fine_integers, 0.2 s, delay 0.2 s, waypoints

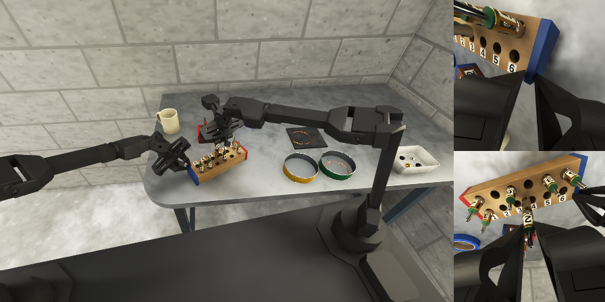R 410 -97 147, 36 16 -92, -38 92 1, 14. L 398 23 57, 20 -47 -86, -34 79 -51, 15. Camera -128 -17 658, 68 -15 -72, -21 -98 0
41012,-9749,14694,-5339,26899,1292,1350,39841,2349,5657,-5862,28754,-7808,1500

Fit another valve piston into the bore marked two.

43573,-13129,14236,-5183,26425,1644,935,39852,2336,5644,-5867,28747,-7855,1435
